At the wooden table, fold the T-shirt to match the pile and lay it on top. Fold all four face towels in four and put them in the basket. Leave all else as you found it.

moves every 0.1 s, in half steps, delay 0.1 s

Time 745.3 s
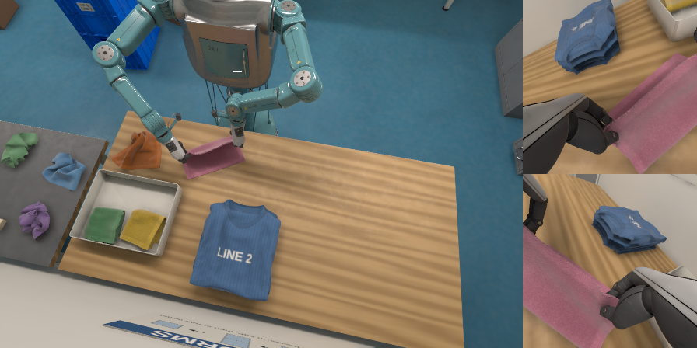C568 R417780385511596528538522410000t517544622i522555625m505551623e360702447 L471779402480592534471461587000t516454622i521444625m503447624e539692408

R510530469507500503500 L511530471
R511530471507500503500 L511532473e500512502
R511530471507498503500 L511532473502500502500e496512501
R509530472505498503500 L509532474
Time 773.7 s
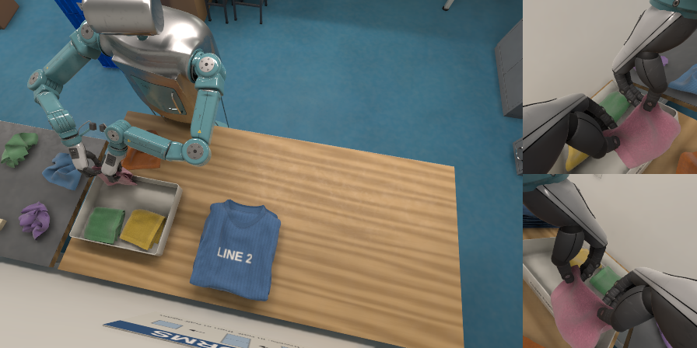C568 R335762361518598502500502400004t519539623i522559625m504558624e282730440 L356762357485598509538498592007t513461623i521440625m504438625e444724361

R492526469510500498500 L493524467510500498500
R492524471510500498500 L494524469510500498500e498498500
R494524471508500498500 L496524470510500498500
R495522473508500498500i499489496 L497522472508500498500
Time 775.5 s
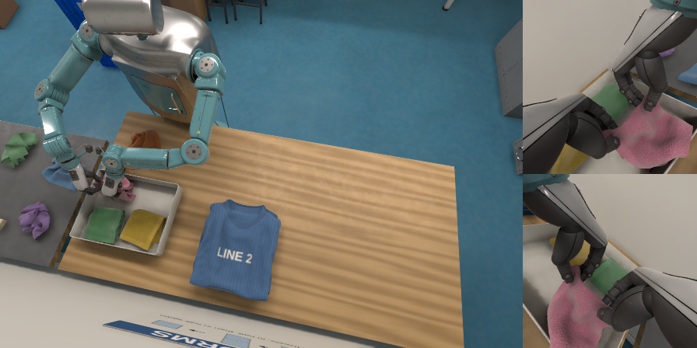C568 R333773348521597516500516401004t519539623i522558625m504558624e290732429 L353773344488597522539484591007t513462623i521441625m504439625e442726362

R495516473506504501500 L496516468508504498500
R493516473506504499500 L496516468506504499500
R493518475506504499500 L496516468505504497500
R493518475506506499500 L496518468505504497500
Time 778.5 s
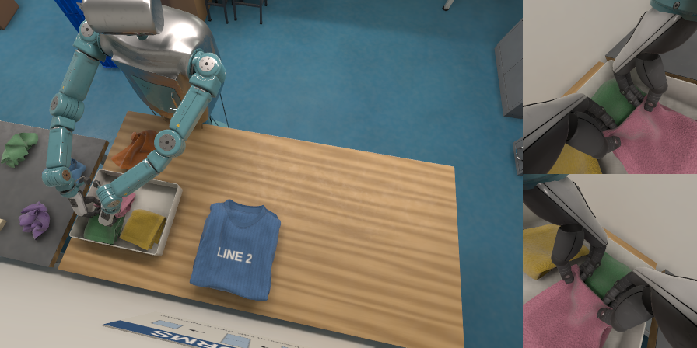C568 R329788328526593524487529405004t518539623i522558624m504558624e311729412 L348788322495593536550472582007t514462623i521441625m504439625e420722369

Rt497492501i499505501m500506501 Lt502492497i499505498m500504499
Rt497491501i500506501 Lt502501500i499500500m501500500
Rt497492500i500506500m500505500 Lt501507501i500496501m501497501
Rt498494500i500503500m500502500 L500500498t501507501i500496501m500497500
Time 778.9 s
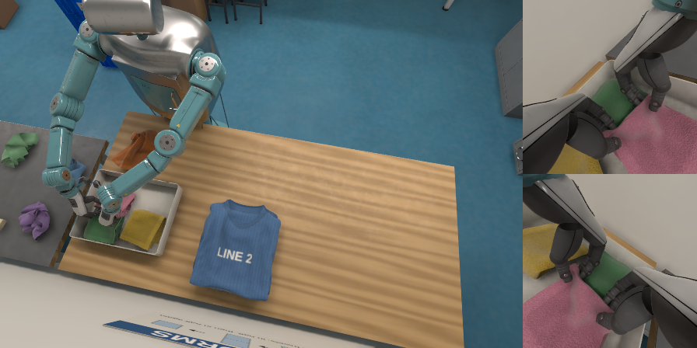C568 R329788328526593525487529405017t516531624i521563626m504563625e311729412 L349788321495593536550472582010t514464624i521440625m504439625e420723368

Rt499498500i500501500 Lt501507501i501496501m500497500
Rt500501500i500499500 Li500498500m500499500
Rm500499500 Lt500501500i500500499
Rt500498500i500503500m500503500 Lt500501500i500499500m500499500
Rt500496500i500504500m500504500 Lt500504500i500496500m500496500
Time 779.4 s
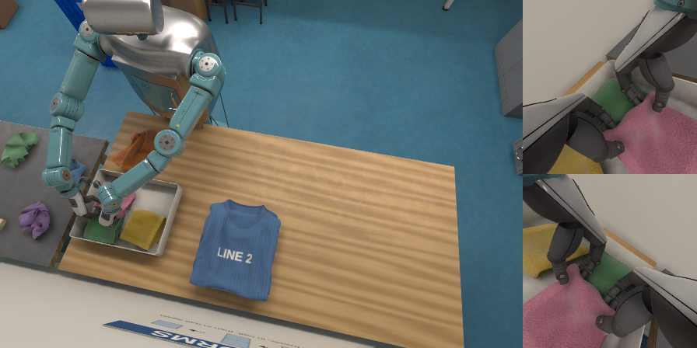C568 R329788328526593525487529405020t515529624i521564626m504564625e311729412 L349788321495593535550472582021t515471625i521436625m504436626e419722369

Lt500504500
hold
hold
hold
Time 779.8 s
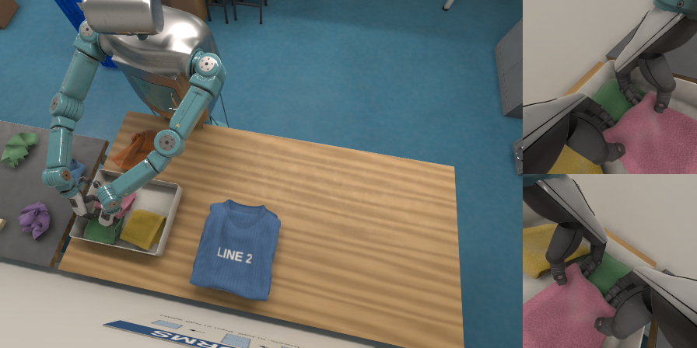C568 R329788328526593525487529405028t515525624i521568626m504568625e311729412 L349788321495593535550472582028t515475625i521432625m504432626e419722369

Rt500498500i500502500m500502500 Lt500501500i500498500m500498500
Rt500495500i500505500m500505500 Lt500505500i500495500m500495500
hold
hold
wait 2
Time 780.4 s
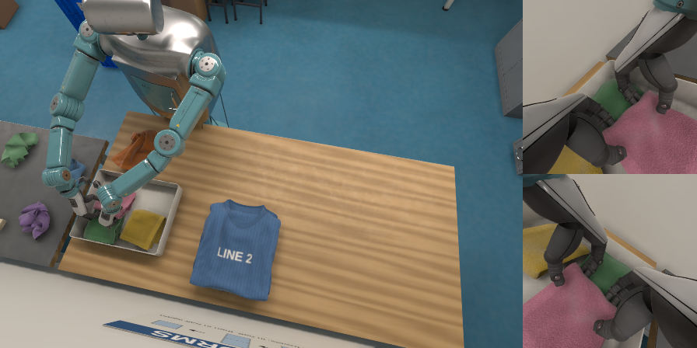C568 R329788328526593525487529405037t515521624i521573626m504573625e311729412 L349788321495593535550472582038t515480625i521427626m504427626e419722369

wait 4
L502500502
hold
hold
hold
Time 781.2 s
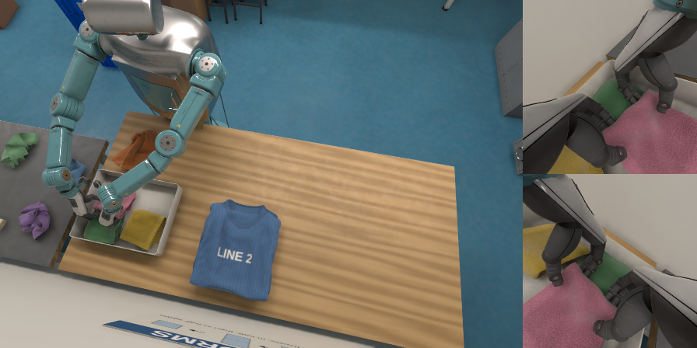C568 R329788328526593525487529405037t515521624i521573626m504573625e311729412 L349788321495593535550472582038t515480625i521427626m504427626e420723368

R500490498 L497490496
R501478494 L497480495
R500464492 L495466493
R500456492498498500500 L496460493498500500500
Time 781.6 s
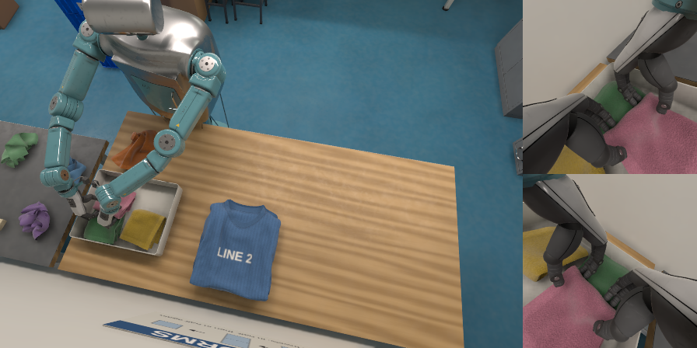C568 R329785328526593525487529405038t515520624i521573626m504573625e311728411 L349785321495593535550472582038t515480625i521427626m504427626e420721368

R499452496494498501500 L497454496494500501500
R500454500492498502500 L500454500492500502500
R501452504491498504500 L501452506491498504500e542478473
R502452508491498504500e466488515 L502452510491498504500
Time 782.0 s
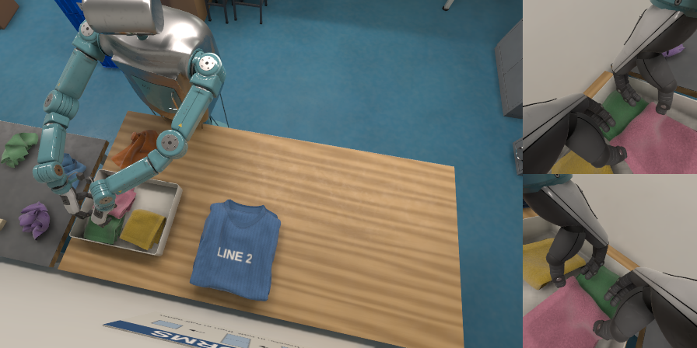C568 R329775327525595521488524404038t515520624i521573626m504573625e308726412 L348775320494595531550476583038t515480625i521427626m504427626e423718365

R502458512491496504500e467490517 L505458515491498504500
R502464512490496502500e471494516 L503464516491498504500
R502474510492498502500 L502472512493498504500
R502482508 L502480508
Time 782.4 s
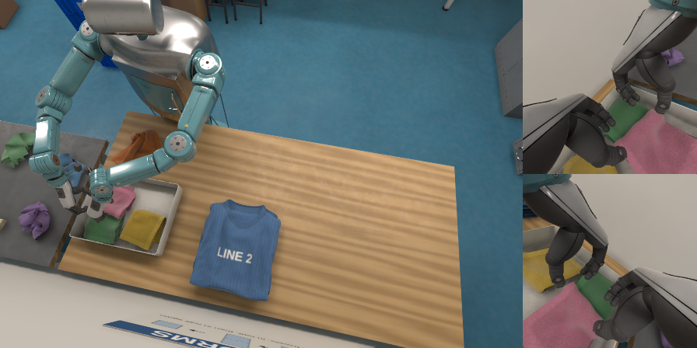C568 R329766329522597514489516402038t515520624i521573626m504573625e301724415 L349767322490597524549484586038t515480625i521427626m504427626e432714361

R501490504 L501490506
L500498502500500500500
hold
hold
B499500500
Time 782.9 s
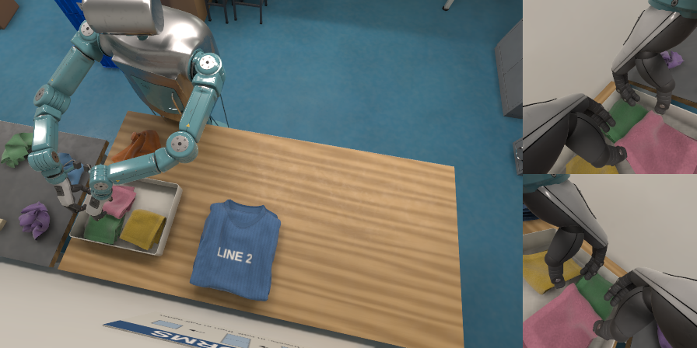C568 R329765330522597513489516402038t515520624i521573626m504573625e299724416 L349765323490597523549485586038t515480625i521427626m504427626e434713360

B494497503
R500500502498500500500 B484490508
B472483514
B462477518
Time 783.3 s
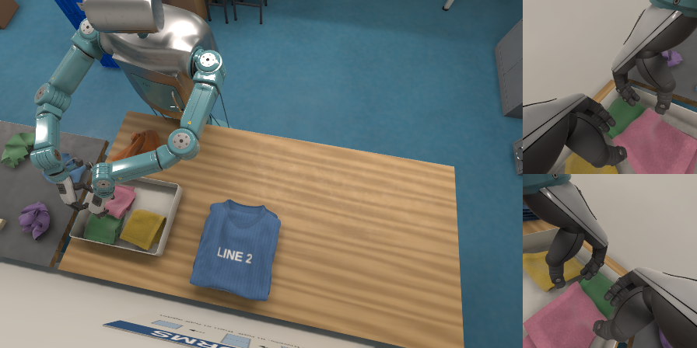C568 R331765333521597513491515402038t515520624i521573626m504573625e299724419 L350765327489597523548485587038t515480625i521427626m504427626e435713364

L501496504 B454472522
B449469525
B448468526
B449468525
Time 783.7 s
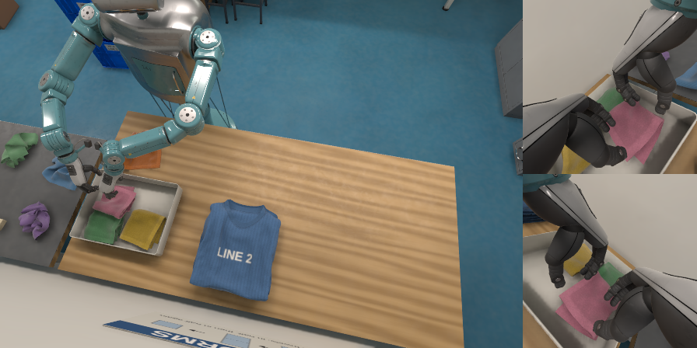C568 R336765352520597514498515401038t515520624i521573626m504573625e298724434 L356765348488597522541485590038t515480625i521427626m504427626e437713388

B452470524
B457474521
B466479517
B476486512
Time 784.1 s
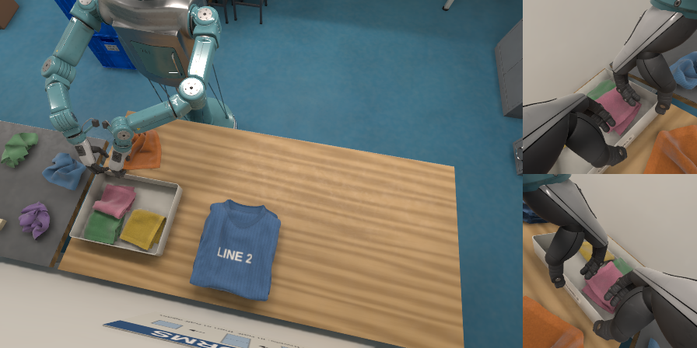C568 R339765372519597515505515401038t515520624i521573626m504573625e296724451 L359765368486597521535485592038t515480625i521427626m504427626e438713415

B487493507
hold
hold
hold
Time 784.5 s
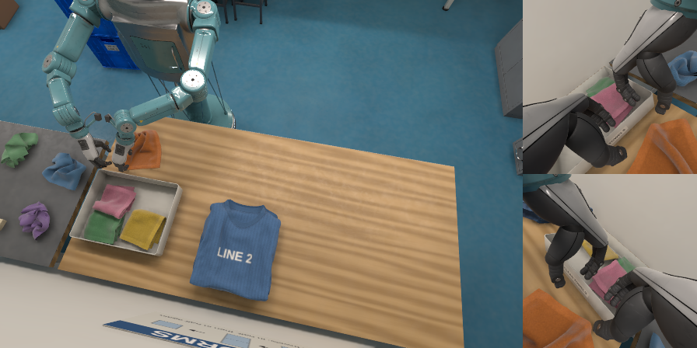C568 R340765376519597516506515401038t515520624i521573626m504573625e295724456 L361765373486597521533485593038t515480625i521427626m504427626e438713424

hold
hold
hold
hold
R496504503498506502500 L507502503
